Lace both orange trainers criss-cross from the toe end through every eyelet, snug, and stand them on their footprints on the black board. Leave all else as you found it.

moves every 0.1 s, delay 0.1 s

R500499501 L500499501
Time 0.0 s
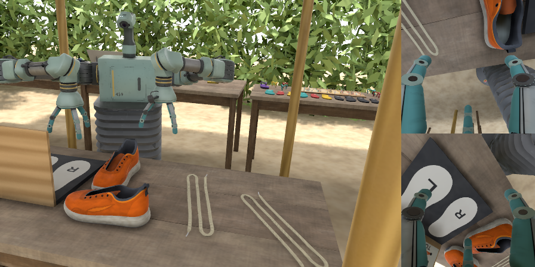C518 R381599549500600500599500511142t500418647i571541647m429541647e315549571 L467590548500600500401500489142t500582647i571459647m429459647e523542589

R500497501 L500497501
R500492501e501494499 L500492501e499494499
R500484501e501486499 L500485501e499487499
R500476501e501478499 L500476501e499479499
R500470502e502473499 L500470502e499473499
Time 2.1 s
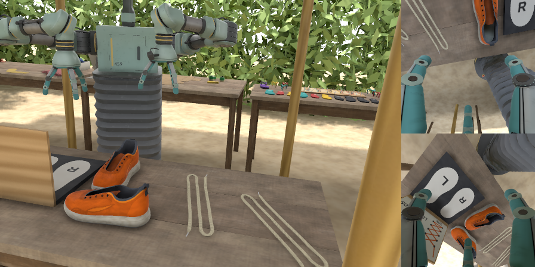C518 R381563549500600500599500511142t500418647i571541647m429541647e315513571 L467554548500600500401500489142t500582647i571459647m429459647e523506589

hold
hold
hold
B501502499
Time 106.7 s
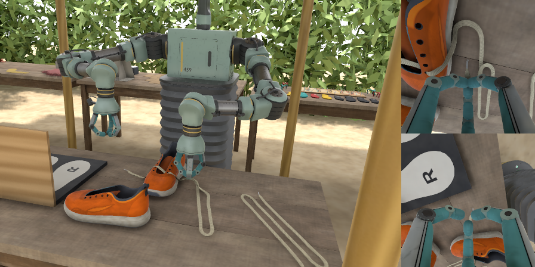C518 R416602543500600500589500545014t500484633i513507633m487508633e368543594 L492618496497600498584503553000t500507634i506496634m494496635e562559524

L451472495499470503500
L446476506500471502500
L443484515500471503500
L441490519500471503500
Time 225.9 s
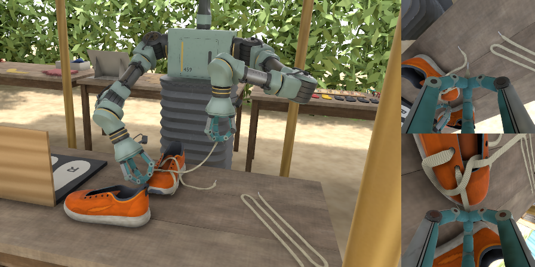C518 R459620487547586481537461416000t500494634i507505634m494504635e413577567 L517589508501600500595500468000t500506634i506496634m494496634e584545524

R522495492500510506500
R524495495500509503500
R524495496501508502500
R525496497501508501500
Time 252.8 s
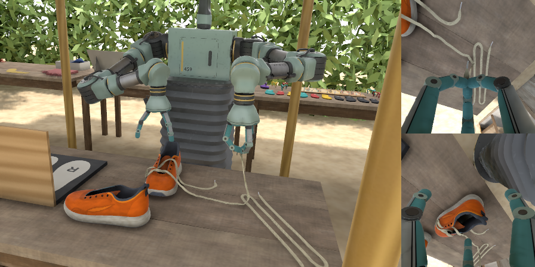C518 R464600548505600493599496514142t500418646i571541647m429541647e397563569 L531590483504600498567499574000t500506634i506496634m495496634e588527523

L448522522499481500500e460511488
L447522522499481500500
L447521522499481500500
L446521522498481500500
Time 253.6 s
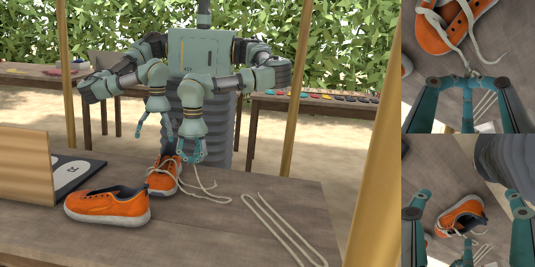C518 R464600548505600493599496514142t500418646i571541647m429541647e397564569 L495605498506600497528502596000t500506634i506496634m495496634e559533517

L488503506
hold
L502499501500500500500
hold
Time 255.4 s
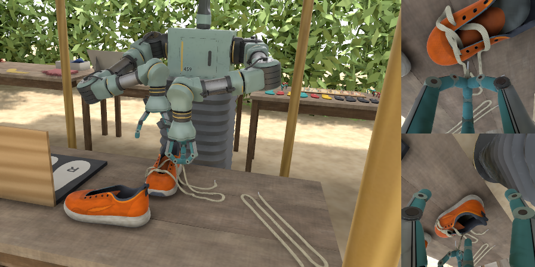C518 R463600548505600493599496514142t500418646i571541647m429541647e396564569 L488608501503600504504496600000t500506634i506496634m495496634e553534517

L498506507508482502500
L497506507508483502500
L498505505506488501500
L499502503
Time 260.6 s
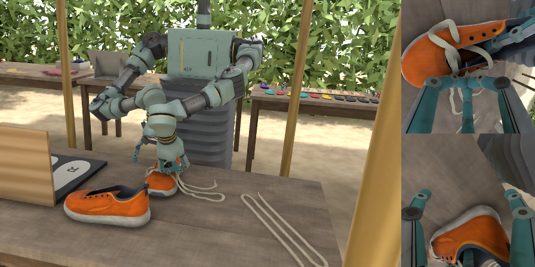C518 R462623543506600493599495512142t500418646i571541647m429541647e402585584 L482616506515589544486458589000t500506634i506496634m495496634e526544523

hold
L502499502
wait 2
L501499503
L500500503
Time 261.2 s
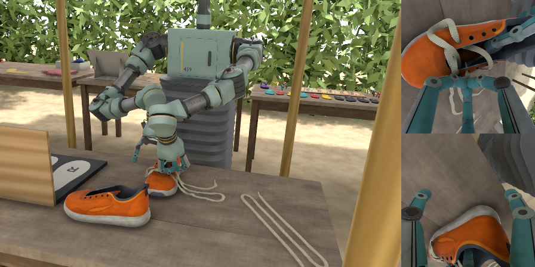C518 R462623543506600493599495512142t500418646i571541647m429541647e402585584 L482616506515589544486458589000t500506634i506496634m495496634e526544523

L499500504
L498501503
L498500504
L498501503
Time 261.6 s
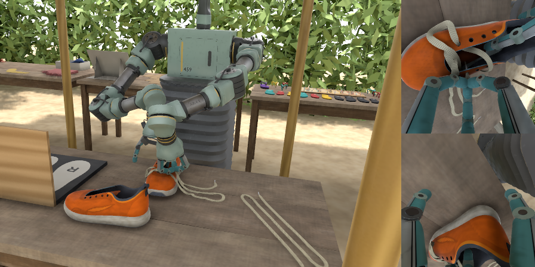C518 R462623543506600493599495512142t500418646i571541647m429541647e402585584 L481617507515589544486458589000t500506634i506496634m495496634e526544524

hold
R501498501 L499500503
R500493501m499499499
R500488500e499493492
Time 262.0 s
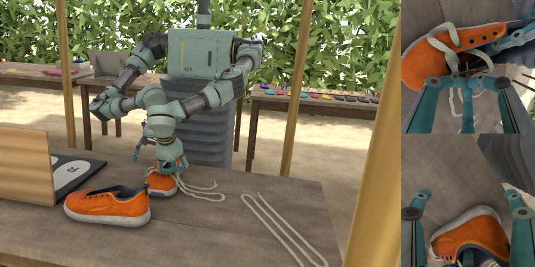C518 R462623543505600493599495512142t500418646i571541647m429541647e402585584 L481617507514589544486458590000t500506634i506496634m495496634e525545524

R500483500e498489489
R501482501
R501481501
R500481501m500499501 L499500503
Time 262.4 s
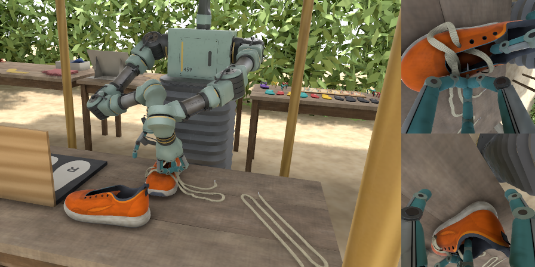C518 R462618543505600493599496511142t500418646i571541647m428541646e401582581 L481617507514589544485458590000t500506634i506496634m495496634e525545524

R500481501
R500480501m501500501
R501476501m501501500 L499500503
R501472502
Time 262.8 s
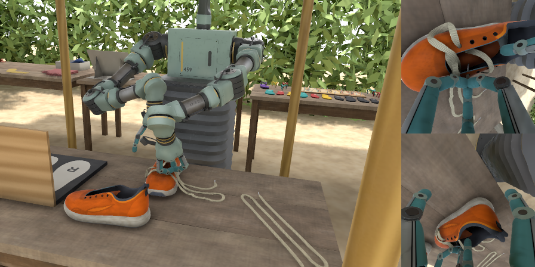C518 R462612543505600493599496511142t500418646i571541647m428540647e399576577 L481617507514589544485458590000t500506634i506496634m495496634e525545524

R504468511500497500500e496473483
R507469520500495500500
R507478519500495500500
R504488512
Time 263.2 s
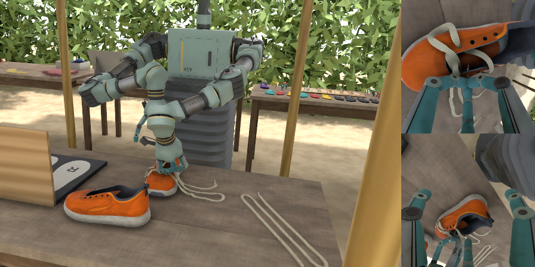C518 R463602547505600493599496515142t500418646i571541647m429541646e397567571 L481617507514589544485458590000t500506634i506496634m495496634e525545524

R502496504501499500500
hold
hold
hold
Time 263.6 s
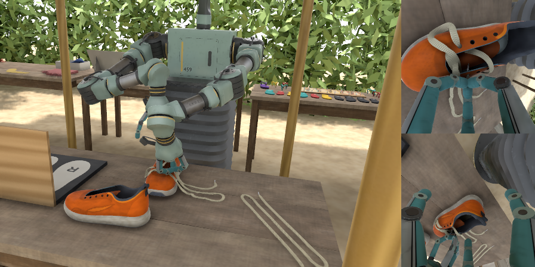C518 R464600548506600493599496516142t500418646i571541647m429541646e397564569 L481617507514589544485458590000t500506634i506496634m495496634e525545524

L500499503
L501498503t500497496i496503496m503503496
Lt500504498i502500498m497499498
Lt500509499i506497499m493497499
L501498502i507497500m493497500
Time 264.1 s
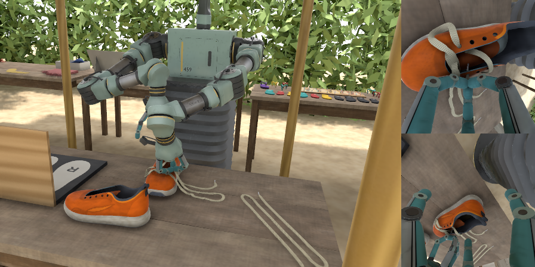C518 R464600548506600494599495516142t500418646i571541647m429541646e397564569 L481617507514589544486458590001t500509633i507496632m493496633e525545524

L501497501t500505500i508496501m495497500
L501494499i507497502
L502491498i506497502
L502489497
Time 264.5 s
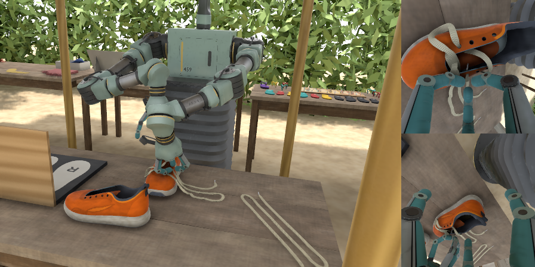C518 R464600548506600493599495516142t500418646i571541647m429541646e397564569 L480616507514589544486458589014t500515633i514492632m487493632e525544524

L503486497i499500500
L505479497i497501500
L507470498
L509463499
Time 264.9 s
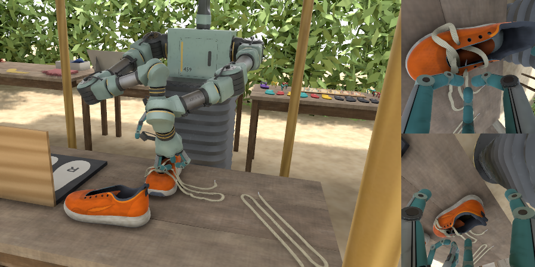C518 R464600548506600493599495516142t500418646i571541647m429541646e397564569 L481612505515589544486458589015t500515633i514492633m487492632e525542523

L510463499
L508473500
L505485501
hold
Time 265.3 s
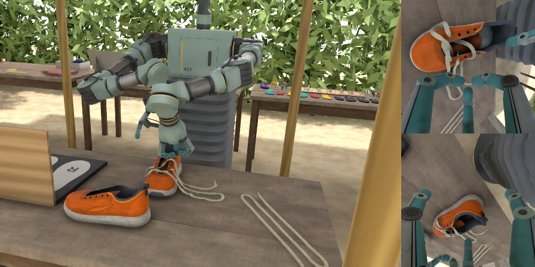C518 R464600548506600493599495516142t500418646i571541647m429541646e397564569 L484601504514589544486458590014t500515633i513492633m487492632e530534520

hold
hold
Lt500504500i504498500m497498500
Lt500512500i511494500m489494500
Lt500518502i518490504m483490505
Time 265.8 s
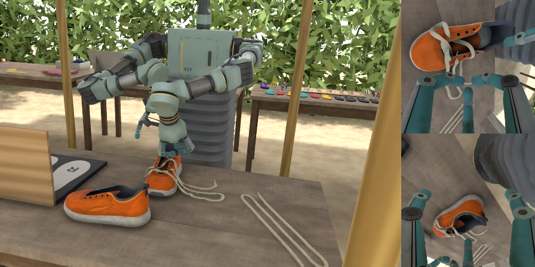C518 R464600548506600493599495516142t500418646i571541647m429541646e397564569 L484600504515589544486458589016t500516633i514492633m486492632e531534520

Lt500518509i518490512m482489512
Lt500525513i522488512m478487512
Lt500527510i523487508m477487508
Lt500529504i525486503m475486503
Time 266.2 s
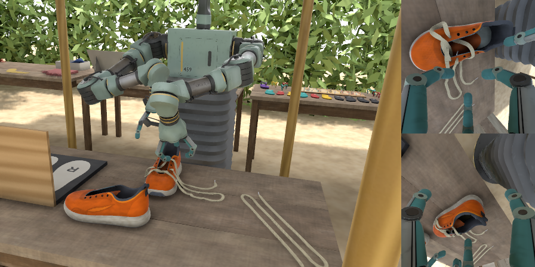C518 R464600548506600493599495516142t500418646i571541647m429541646e397564569 L484601504515589544486458589065t500540642i535480644m465480643e531534520

Lt500526501i524486501m476486501
Lt500522500i521488500m479488500
hold
R498498499 L503498502500502501500t500507500
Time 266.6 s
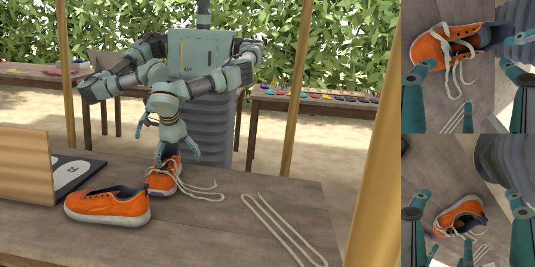C518 R464600548506600493599495516142t500418646i571541647m429541646e397564569 L484601504515589544486458589135t500576647i566462647m434462647e531534520

R482498490500501498500 L512497508498510503500t500503499
R465499479500502496500 L522495515495520506500
R452500469501503495500e475515534 L528494523493527508500t500500499
R451500462501503494500e482515529 L526494528492530508500t500499500
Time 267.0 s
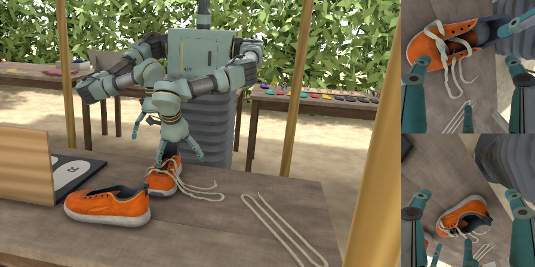C518 R459600545508600494599494516142t500418646i571541647m429541646e393565573 L487600506516590541495459591142t500583646i572459647m429459646e536533519

R457499455501503494500e494513516 L518495533493531507500
R465500449500504494500e505510503 L508496536494532506500
R480500443500504495500e519508487 L496497537495532505500
R493500440500503495500e531506476 L486498536495532504500
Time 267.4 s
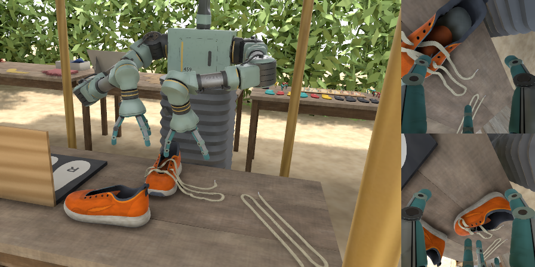C518 R443600531515599495598486512142t500418646i571541647m429541646e389569580 L494599515520594526532468589142t500582646i572459647m429459647e550532517

R510499440501503495500e541504467 L479499533495532502500
R522499442501503495500e549502463 L475499530495533501500
R534498446500504495500 L472499527495532500500
R541498450500504495500 L470500526496532499500
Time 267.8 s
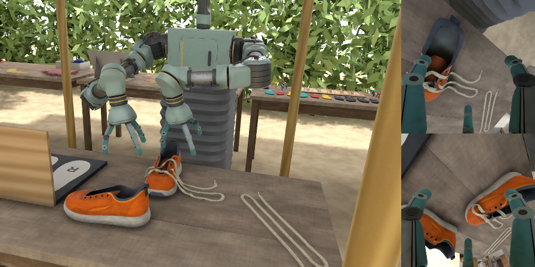C518 R443601511521598496597479508142t500418646i571541647m429541646e400570571 L488599526524596512564475573142t500582646i572459647m429459647e544533518

R546498453500504495500 L469500525496532497500e456505509
R546500458500503495500 L470502523496531497500e457508511
R536510473500502496500 L479512515497522497500e471517510
R522522489 L490524507
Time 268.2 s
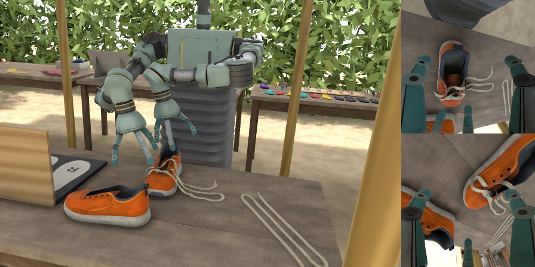C518 R456601494528596496596473503142t500418646i571541647m429541646e418568559 L478599534528596498586476545142t500582646i572459647m429459647e529534521

R511531501 L500533501
R506533504 L503535499
R504526504 L503527500
R503518503 L502519500
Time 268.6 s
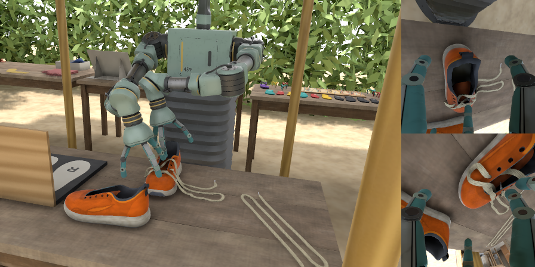C518 R461611491529596496596471502142t500418646i571541647m429541646e425573559 L475609535529595493590475536142t500582646i572459647m429459647e526543523

R502511502 L502511501500500501500
R502508501 L502509501
R502508501 L502508501
R502507500 L502508501e502512503
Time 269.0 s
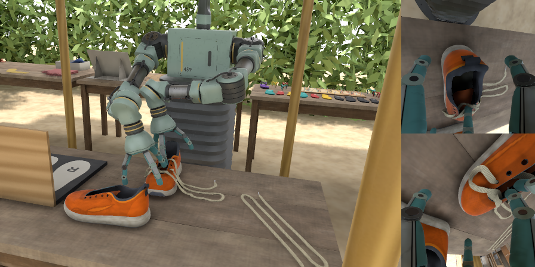C518 R462616492529596496596471502142t500418646i571541647m429541646e426575561 L476615535529596494590476536142t500582646i572459647m429459647e527548524

R501507499 L502507500e502512503
R501505497 L502506501e502511503
R502505498 L502506501
R503504499 L503506501
